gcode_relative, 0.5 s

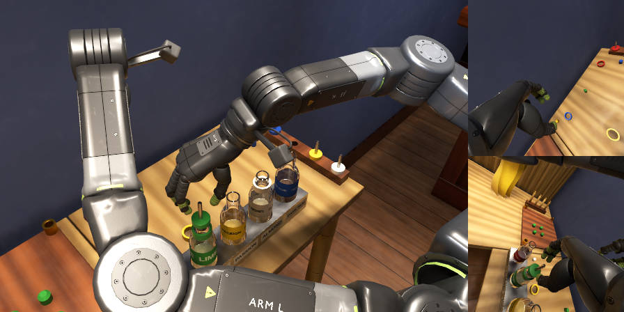R 391 312 224, 4 8 -100, 30 95 9, 33, tips 15 22 124, 23 70 126, 6 70 125, -10 43 56, -22 41 51. L 588 358 291, 0 0 -100, -98 22 0, 49, tips 15 -15 124, 24 -79 125, 6 -79 125, -10 -40 66, -21 -39 60. Base. Camera -27 530 775, 60 -41 -69, -56 -83 0

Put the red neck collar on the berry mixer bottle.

T1 G91 G1 X10.2 Y-87.2 Z22.1 A-0.9 B0.4 C-3.7 S45.0
T1 M100 (thumb) 0.0 -3.3 0.0
T1 M100 (index) -0.4 2.9 0.0
T1 M100 (middle) 0.0 3.9 1.1
T1 M100 (ring) 0.1 -3.1 6.8
T1 M100 (little) 0.7 -1.1 6.7
T2 G91 G1 X36.5 Y-82.4 Z-31.0 A0.0 B0.0 C0.0 S49.0
